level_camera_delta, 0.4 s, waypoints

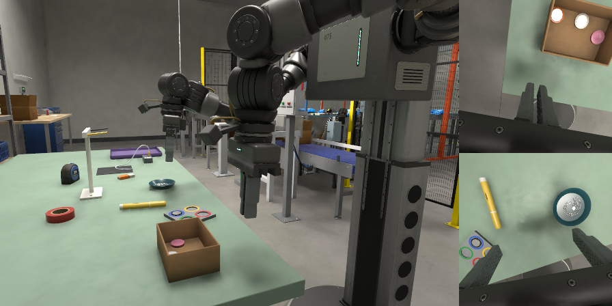R -187 160 850, -9 100 -2, -23 0 97, 110. L 34 185 465, -5 100 -2, -36 0 93, 7. Camera 293, 0 18 98, 100 -1 0

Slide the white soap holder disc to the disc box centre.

R478500531500500500500 L410499521498498503493
